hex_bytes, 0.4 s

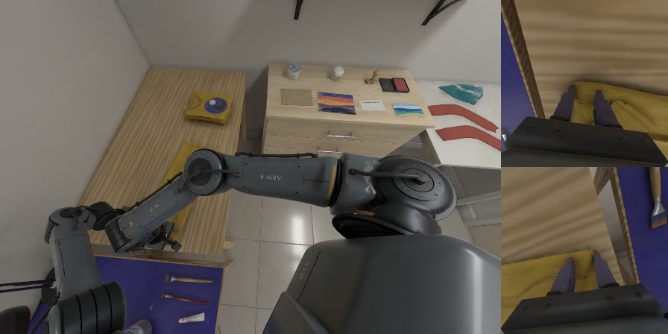R -325 748 38, 0 100 0, -29 0 -96, 36. L -465 746 85, 1 100 0, 28 0 96, 36. Base. Head -56 65. Camera 772, 0 90 43, 100 0 0

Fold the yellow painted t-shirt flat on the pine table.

7FC7F880F8008008009E37F97FB8108008008009DF800800800800800
